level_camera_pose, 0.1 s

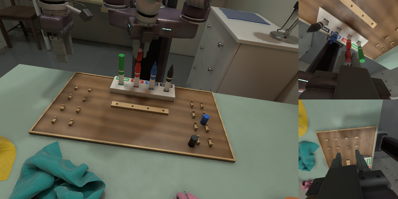R -238 275 494, -1 100 -1, -2 0 100, 45. L -1 274 563, -7 97 22, -95 0 -31, 22. Base. Camera 465, 8 66 75, 99 -12 0
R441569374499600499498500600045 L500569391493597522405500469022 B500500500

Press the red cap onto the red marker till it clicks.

L500572391493597522405500469000
